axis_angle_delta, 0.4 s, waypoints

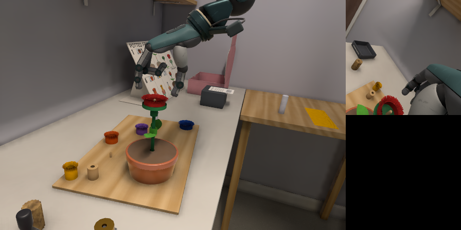R 355 342 1004, 10 11 -99, 67 73 15, 41, tips 15 8 125, 15 85 126, 6 44 74. Camera 9 661 1130, 63 -68 -37, -71 -70 7

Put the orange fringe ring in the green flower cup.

position: 1.5 0.0 1.8; rotation: -0.57 0.22 -0.79 1.3; gripper: 3.8; thumb: 0.0 0.4 0.0; index: 0.0 -0.4 0.0; middle: 0.0 0.0 0.0
